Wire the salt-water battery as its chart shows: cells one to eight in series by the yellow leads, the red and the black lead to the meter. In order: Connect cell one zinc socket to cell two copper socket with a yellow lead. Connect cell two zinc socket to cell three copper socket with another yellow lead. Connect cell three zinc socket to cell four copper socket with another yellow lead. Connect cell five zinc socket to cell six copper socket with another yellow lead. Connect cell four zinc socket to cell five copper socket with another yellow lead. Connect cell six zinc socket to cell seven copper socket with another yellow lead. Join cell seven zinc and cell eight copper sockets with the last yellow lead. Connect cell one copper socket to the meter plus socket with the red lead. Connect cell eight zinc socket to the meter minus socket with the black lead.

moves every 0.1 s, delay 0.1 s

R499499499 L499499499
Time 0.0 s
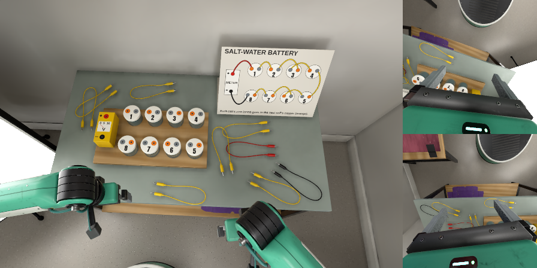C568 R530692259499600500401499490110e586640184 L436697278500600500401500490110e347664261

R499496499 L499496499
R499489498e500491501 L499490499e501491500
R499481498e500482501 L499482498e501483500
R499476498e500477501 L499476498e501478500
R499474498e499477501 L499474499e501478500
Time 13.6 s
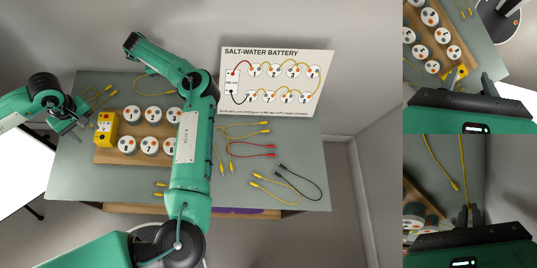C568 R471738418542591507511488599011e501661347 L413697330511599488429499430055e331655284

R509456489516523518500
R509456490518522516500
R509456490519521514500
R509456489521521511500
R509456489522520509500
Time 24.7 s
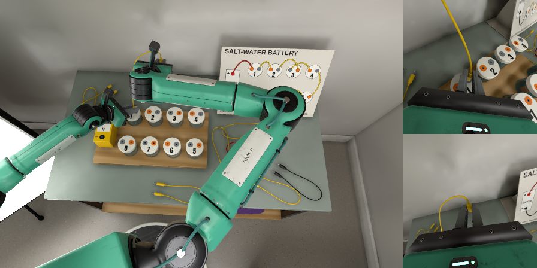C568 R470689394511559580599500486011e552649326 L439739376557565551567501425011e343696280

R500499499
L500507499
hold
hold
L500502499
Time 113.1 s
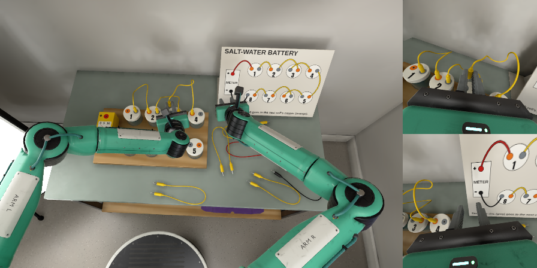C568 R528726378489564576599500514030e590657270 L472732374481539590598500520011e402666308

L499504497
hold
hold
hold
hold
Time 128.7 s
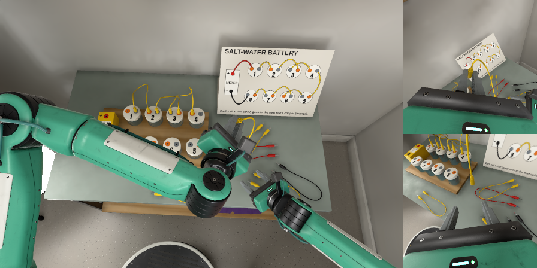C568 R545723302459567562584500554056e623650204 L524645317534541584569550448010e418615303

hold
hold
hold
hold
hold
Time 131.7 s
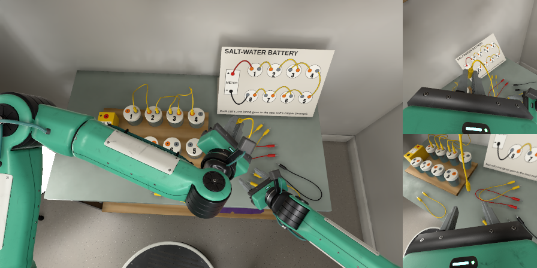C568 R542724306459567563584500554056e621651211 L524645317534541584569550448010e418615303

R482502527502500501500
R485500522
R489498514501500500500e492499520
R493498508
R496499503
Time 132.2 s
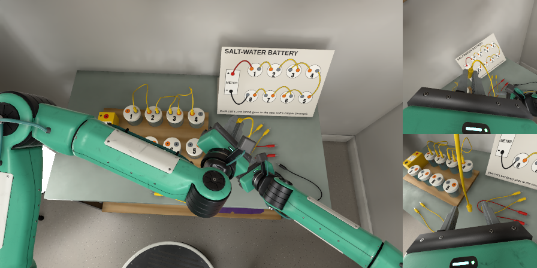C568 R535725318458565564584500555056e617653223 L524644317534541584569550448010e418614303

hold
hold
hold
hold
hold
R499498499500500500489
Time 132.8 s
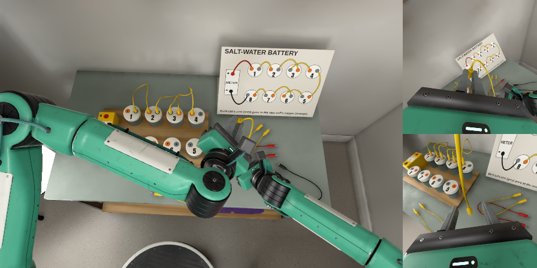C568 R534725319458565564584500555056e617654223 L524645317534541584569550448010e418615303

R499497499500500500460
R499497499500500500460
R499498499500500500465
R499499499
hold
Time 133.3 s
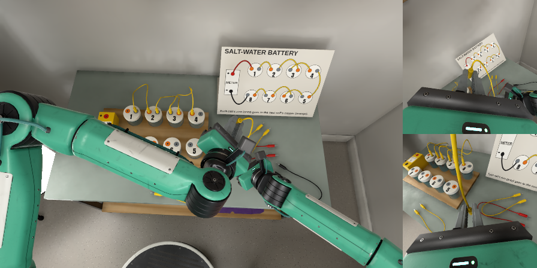C568 R534724319458565564584500555011e617653223 L524645317534541584569550448010e418615303

hold
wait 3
R496493500500501500500 L492502503499499499500
R493486502500502499500 L484507507498498497500
R487476505500504499500 L471514513497496495500
R481469509500507500500e493492515 L460519519496494493500
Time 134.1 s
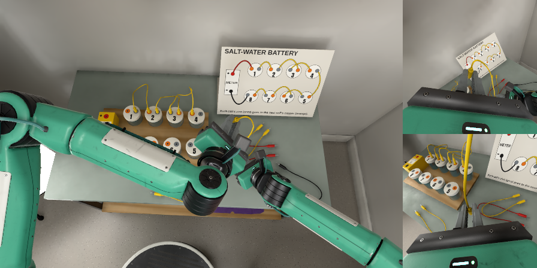C568 R533720320460565565585500553011e616652224 L519647320533542584572547448010e411618305

R474472513500511500500e488496525 L454522523495492492500
R466479517500514499500e480502538 L452524524495491492500
R460489521500517499500e469509550 L452525524495491492500e456523503
R456496523500518500500e460512556 L453525523496492491500e453524501
R456503522500518500500e455514555 L453525523496492491500e453528499
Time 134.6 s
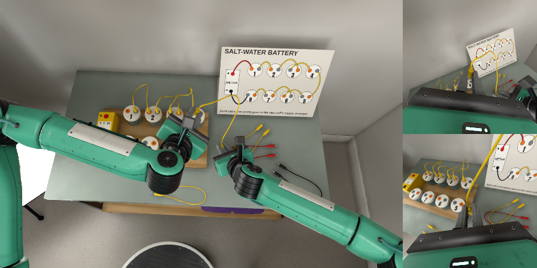C568 R518710328475566571594500534011e607652240 L497659331528545585584532456010e392628308

R460508520500516500500e454514548 L453525523496492491500e454527495
R467517516500513500500e458517538 L453525522497492491500e455524491
R475526512500511500500e464523528 L454526521497492491500
R481531510500508500500e471523520 L456525522497492491500
R485532508500506500500 L458525522497492491500
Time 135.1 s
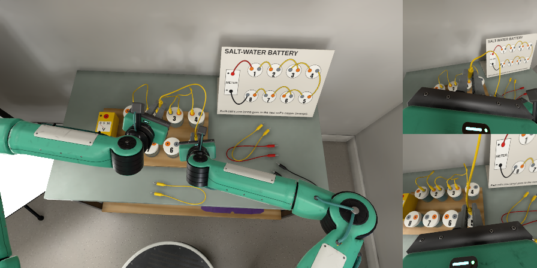C568 R498718339496567575600500506011e584661264 L471674345523547585594513468010e366642304

R491530504500504500500 L464521518498493493500
R496525501 L473515512499495495500
R500516500 L486507506500497497500
R501509499 L496502501
R501504498
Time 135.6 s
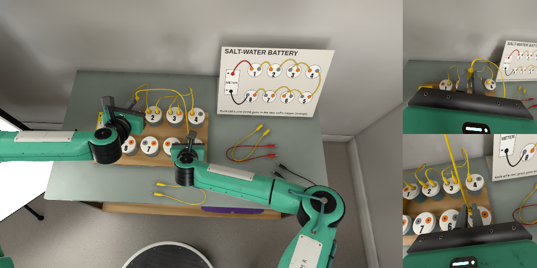C568 R493733342501567574600499500011e576672268 L454684354520547586598500478010e350652297

hold
hold
hold
hold
R501499499 L502498498
R502499499 L503498498
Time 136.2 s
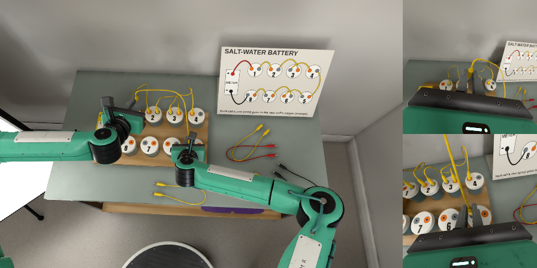C568 R493734341501567574600499500011e576672268 L454684354519547586598500478010e351652297

hold
hold
hold
R500502499
R500505499
R500507499e497503501
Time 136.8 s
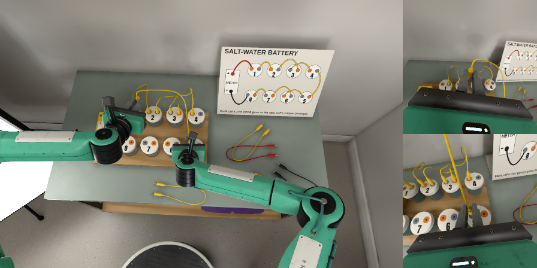C568 R494734341501567574600499500011e576673268 L454684354519547586598500478010e351652298

R500508499e497503501
R500507499e499504500
R500506498e499504500
hold
hold
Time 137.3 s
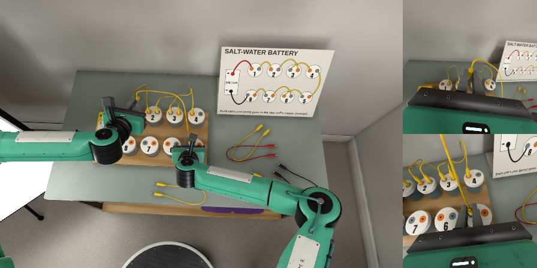C568 R494738342501566575600499500011e575674268 L454684353519547586598500478010e351652298

hold
hold
R500504499
R500508499
R500510499
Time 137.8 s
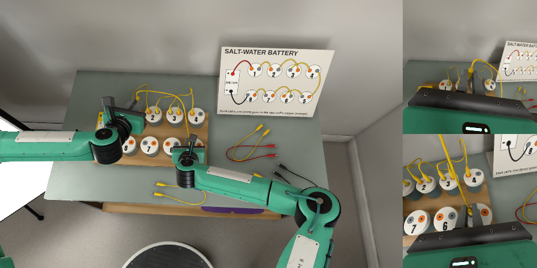C568 R494739342501566575600499500011e575675268 L454684353519547586598500478010e351652298

R501512499
R501511499
hold
hold
R500503499
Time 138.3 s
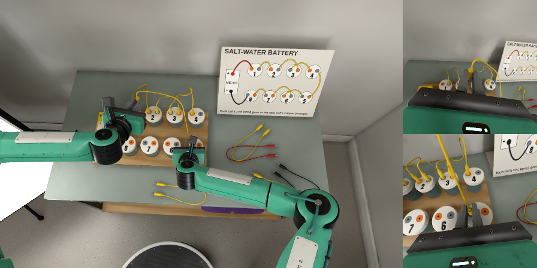C568 R494741341501565576600499500011e575676267 L454684353519547586598500478010e351652298

R500499499
R500498499
hold
hold
hold
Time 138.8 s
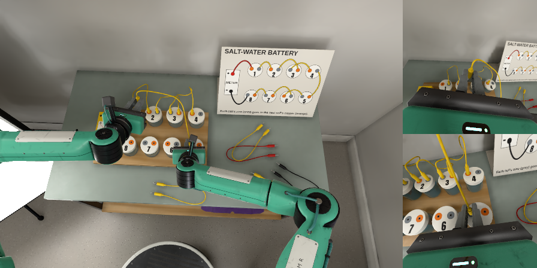C568 R494741342501567574600499500011e575676267 L454684354519547586598500478010e351652298

hold
R500498499500500501510
R500498499500500501508
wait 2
R501499498
R501498496
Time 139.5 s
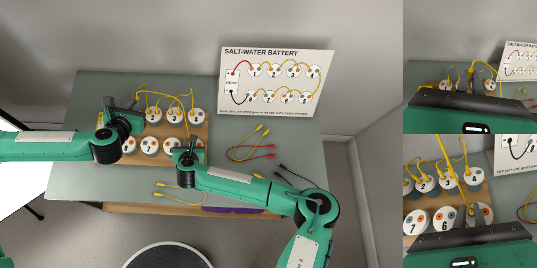C568 R494740342500567574600500500019e575676267 L454684354519547586598500478010e351652298

R501495494500501500503
R504487488e505490499
R509479483
R521473485500501500500 L501499498
R533473490500503500504 L502501498500499500500
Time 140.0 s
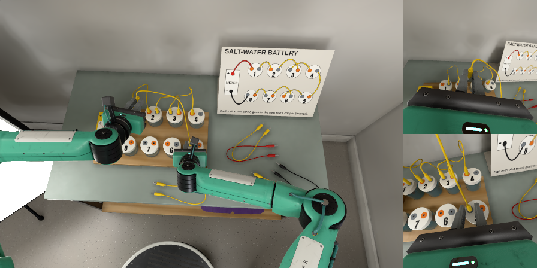C568 R496734336501567574600500499022e581670264 L454684354520547586598500478010e351652298

R545481497500507500500e528487481 L506509497500495500500
R554489505500510500503e526489480 L511519495500491500500e527507514
R558495510500511500500e524491480 L518532494500485500500e544516521
R557496511500511500500 L523541493500480500500e558523525
R548497509500510500500 L526545491500478500500e570513524
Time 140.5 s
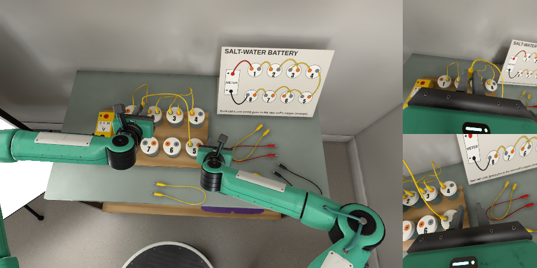C568 R520726337511567574599500485029e594665255 L459692352508547588600500492010e362656304

R536498505500508500500 L525545490500479500500e572501519
R521498502 L520542488500482501500e567498512
R508497501500502499500 L514539485500486500500e557497506
Re499503501 L507537482500492499500e541496503
L501535482e528495501
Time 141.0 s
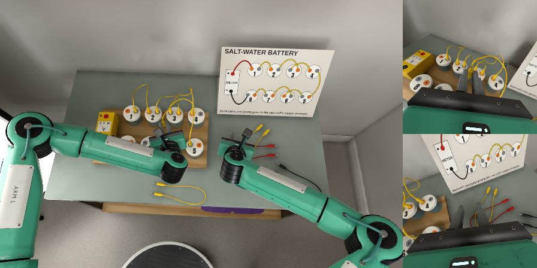C568 R538725340520567571596500473029e599664250 L471719346475546585596500528010e401657313

L499530485499499500500e521499500
L499524488e515508499
L499519491e508512499
L499511495
L499504498
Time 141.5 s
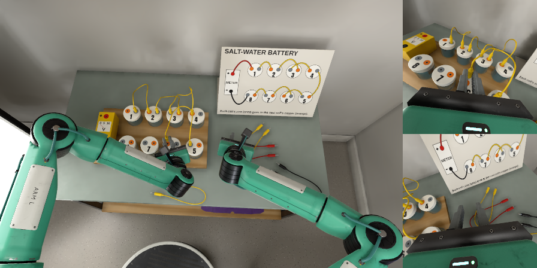C568 R538725340520567571596500473029e599663250 L471733340473547584595500530010e408659312

hold
hold
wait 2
R499499499 L498500500
R498499499
hold
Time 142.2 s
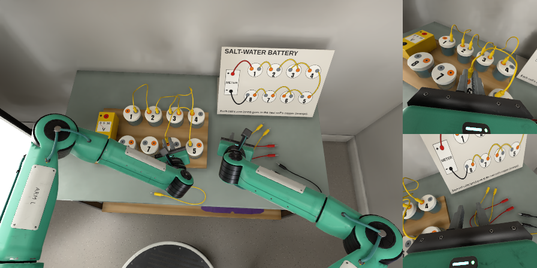C568 R537726340520567571596500473029e599664250 L471734340474547584595500530010e408660312

hold
hold
L498502499
L498505500
L498507500
L499507499
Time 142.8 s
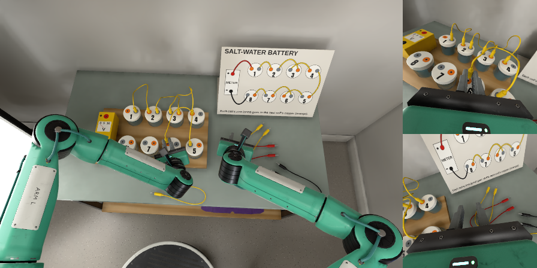C568 R537726340520567571596500473029e599664250 L470736340474547584595500530010e408661312

L499507499
L499505499
L499503499
hold
hold
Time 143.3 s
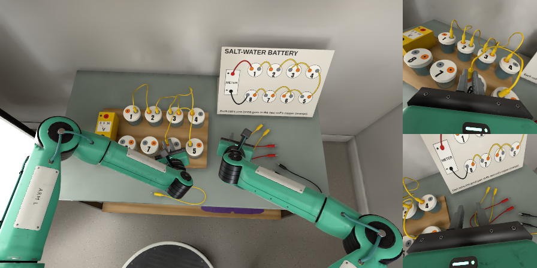C568 R537726340520567571596500473029e599664250 L470739340474547584595500530010e408663312

L499504499
L499508499
L499511499
L499511499
hold
hold
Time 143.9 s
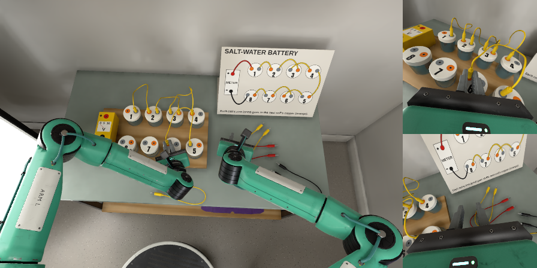C568 R537725340520567571596500473029e599664250 L471741340473546585595500530010e409666312

L499502499
L499498499
hold
hold
hold
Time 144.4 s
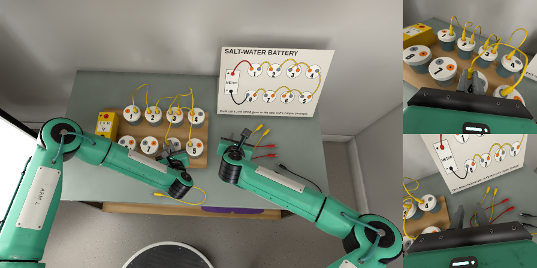C568 R537726340520567571596500473029e599664250 L471741340474547584595500530010e409665312

hold
L499498499500500500510
L499498499500500500509
hold
hold
hold
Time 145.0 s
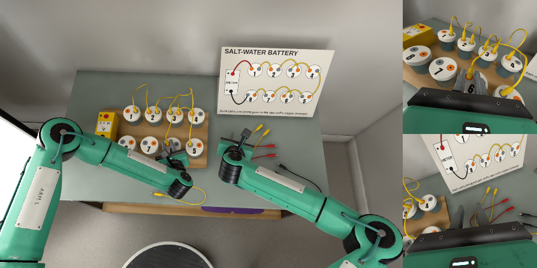C568 R537726340520567571596500473029e599664250 L470741340474547584595500530019e409665312

L500498497
L501495492500500500504
L503486486
L505475482500500500508e509480501
L505461484e513462501
L504453487e508454500
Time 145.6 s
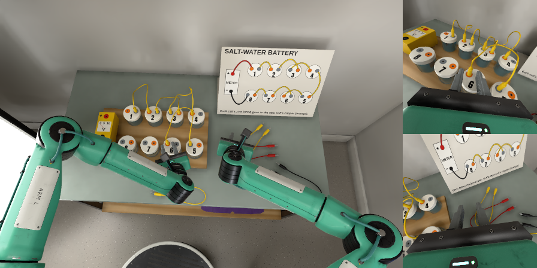C568 R537726340520567571596500473029e599664250 L472735335474547584595500530028e410661312

L502460490e502467499
L500473494e499480499
L499487498
hold
R499500499
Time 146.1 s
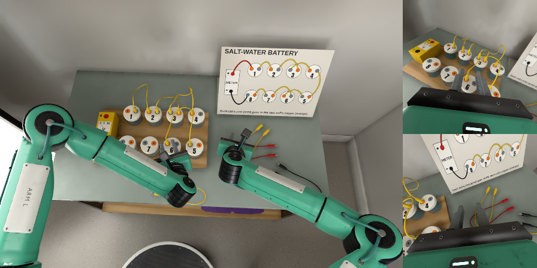C568 R537726340520567571596500473029e599663250 L473718330474548584595500530028e412645312

hold
B501500499
B508502491
B520506478
B531509466
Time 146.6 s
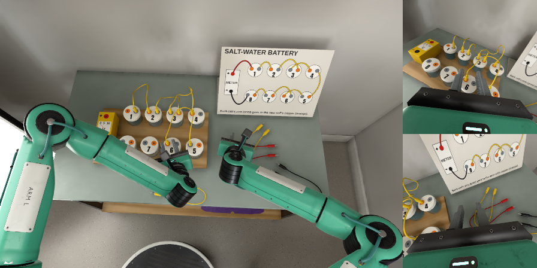C568 R540725340522567571596500471029e601664250 L476717332475547585596500528028e416645318

L500502503500500500500 B538510459
B538510459
B532509465
R499496496501500500500 B521506477
hold
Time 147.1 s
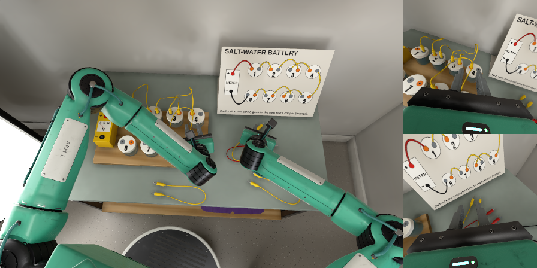C568 R562726349531567567591500458029e609664249 L498718349487547587599500514028e435645341

hold
hold
hold
hold
R507495499500498500503 L503502496497504500500
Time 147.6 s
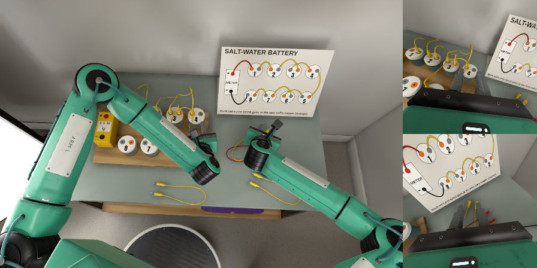C568 R563725347532567567590500457029e609664248 L499718348488547588599500513028e436645341

R515487494500496500508 L508503487494510499500
R528479489500492500500 L515507477489518500500
R540474486500489500506e522479457 L521511470485525501500
R547469485500487500500e523475449 L525513466482529502500
R548468485500486500505 L526515465481531504500
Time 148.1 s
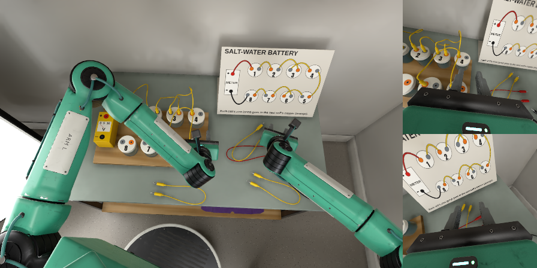C568 R578716343522567571595500470043e619654229 L507722338513563576598501482028e431643342

R549468484499487500500 L526515464482531507500e493495501
R549468484499487499505 L526515464483531509500e501493499
R546469485500487499500 L527515464484531510500e507494498
R543471486500488500500 L527515464485532512500e515494496
R531477490500491500500 L526514464486531514500e525493493
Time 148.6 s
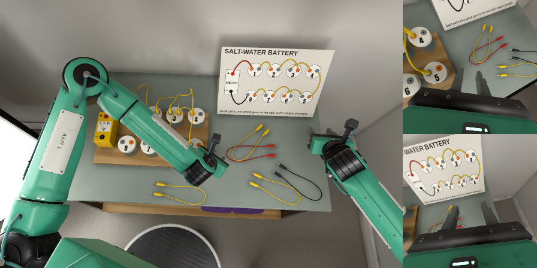C568 R603701336506567574600500493053e624647207 L520730320534585541576501435028e431641341

R519485494500494500500 L526514464488531516500e534497490
R508493497 L527514464491531517500
R501497499500499500503 L526514465493531517500
L524512471495532517500
R498499499 L521510481497532516500
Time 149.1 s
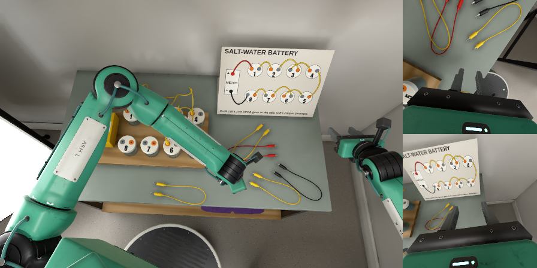C568 R613694333498566575600501502056e625645200 L537740299515599504520501402028e456643332

L517505500500533513500
L513500518501534510500
L510498529502535509500
L510497534504536508500
L510496535505535507500
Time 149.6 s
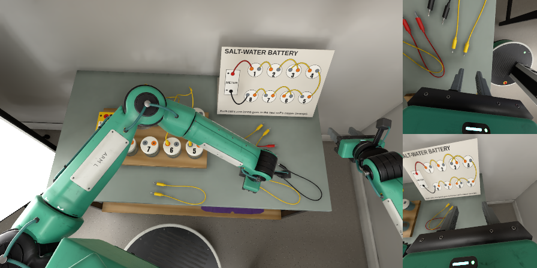C568 R613694333498567575600501502056e625645200 L546741306493600503456499410028e468649326

L510497535506535506500
L509497536507536505500
L509496535507536505500
L510496535508535504500
L510496535509535502500
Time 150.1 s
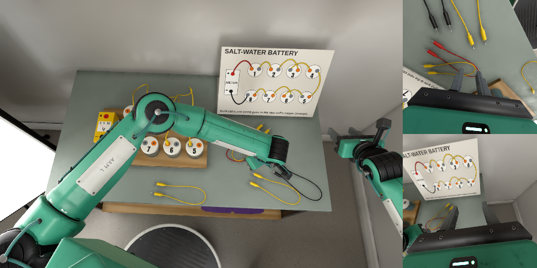C568 R613694333498567575600501502056e625645200 L551740324489598519413499452028e472649323

L510496535509535501500
L509496535509535500500
L509496535509536499500
L509496535509535498500
L510495535509535497500e486500510
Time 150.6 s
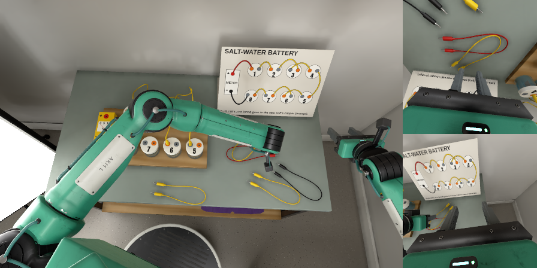C568 R613694333498567575600501502056e625645200 L557739344506593537401500517028e469648325

L510497534508534496500e482503511
L509502531506531495500
L507509525505525496500
L505519516503515497500
L504526508501506498500
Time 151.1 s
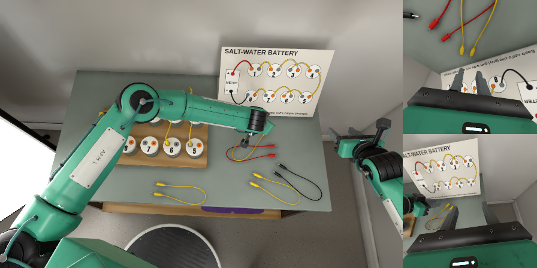C568 R613694333498567575600501502056e625645200 L563741362537586536430500572028e460654331

L503523503
L501515501
L499507499
L498501499
hold
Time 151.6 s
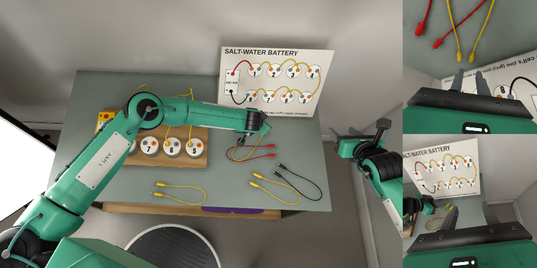C568 R613694333498567575600501502056e625645200 L565750364538585535432500574028e461660330

hold
L500506500
L501514501
L501521502
L501523503
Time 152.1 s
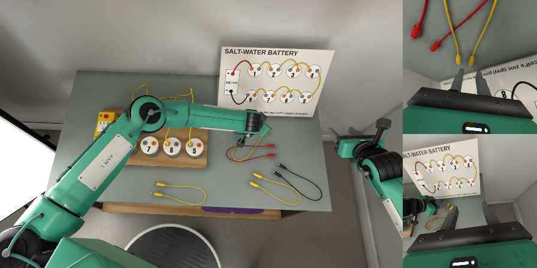C568 R613694333498567575600501502056e625645200 L566755365539585535432500574028e463663329

L500521502
L500515501
L499510500
L499506500
L499503500
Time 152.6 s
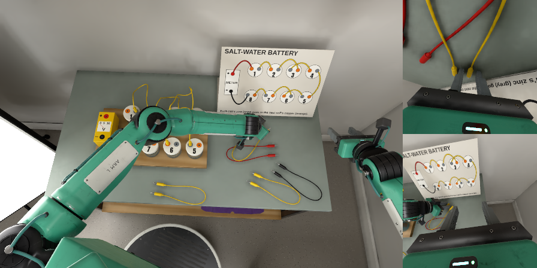C568 R613694333498567575600501502056e625645200 L567764366539585535432500574028e466673325

hold
hold
L498501499500499500492
hold
L499501499
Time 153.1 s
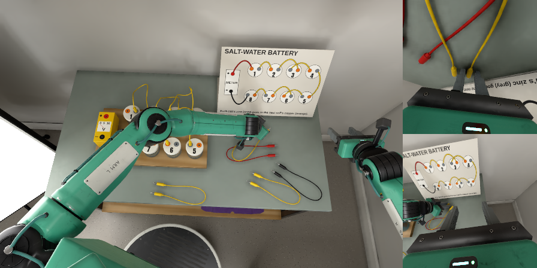C568 R613694333498567575600501502056e625645200 L566764366538585536432500573021e466673325

hold
L499501499500500500479
hold
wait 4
L498497498
L496492496
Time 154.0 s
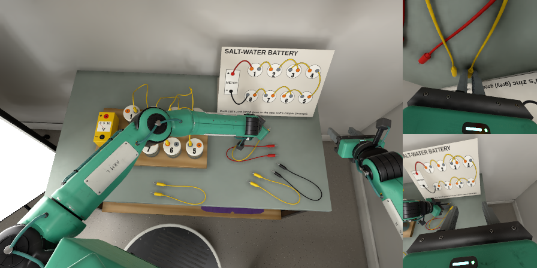C568 R613694333498567575600501502056e625645200 L566764366538585536432500573011e466673325

L490483492
L484477486
L479475481499498500500
L477476479498495502500
L483476484496487504500
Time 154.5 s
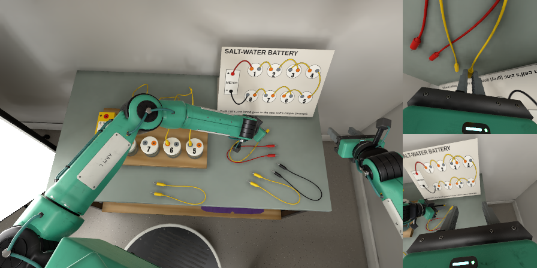C568 R613694333498567575600501502056e625645200 L559755359537586536430500571011e458658332

L491475490494479505500
L498475496491473506500
L503474500489468506500
L504474501488467505500
L504474501487467503500
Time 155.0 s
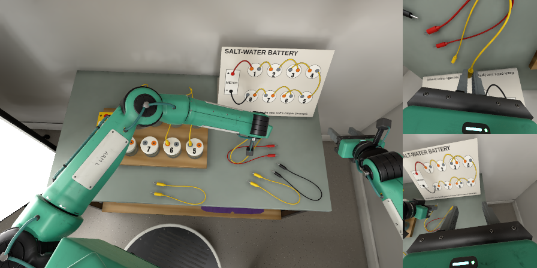C568 R613694333498567575600501502056e625645200 L557742356511594533405500531011e466653327

L504473501487467501500
L504474501488467500500
L504474502488467498500
L504475501488467496500
L503475502489467495500
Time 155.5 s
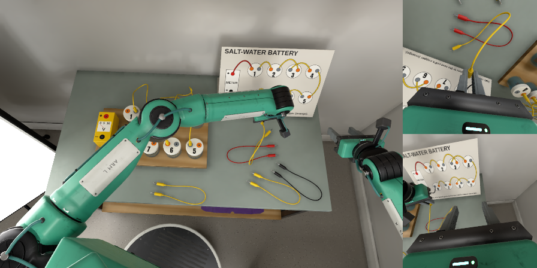C568 R613694333498567575600501502056e625645200 L560727358497599510405500468011e476655320

L503474501489467494500
L503474501490468492500
L503474501491468490500
L503474502493467489500
L503474502494467488500e477484518
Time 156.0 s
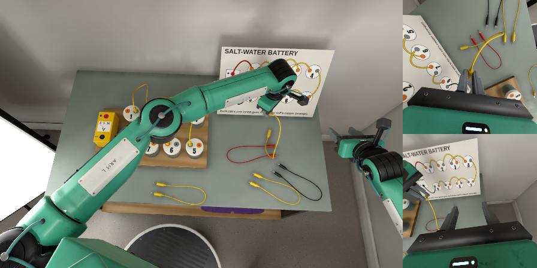C568 R613694333498567575600501502056e625645200 L563714359511599493443500418011e471650324

L504474501495467488500e474484517
L504473501496467487500e473485517
L504473501498467486500e472480514
L503474502500468487500
R498498500 L503470501501472486500
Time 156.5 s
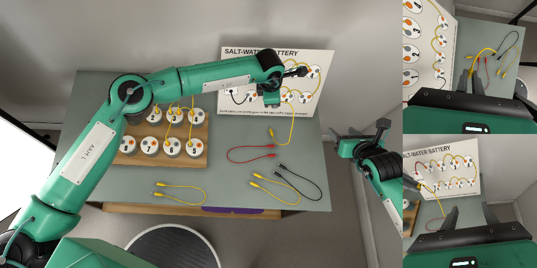C568 R613694333498567575600501502056e625645200 L566701360535594499497500400011e458641331

R497501500 L502467500502478485500
R492508502499498499500 L501462500503487485500
R485515505499497499500 L499458500504494485500
R478524509500496500500 L498456500505497484500
R472531512500495500500 L498455500505499484500
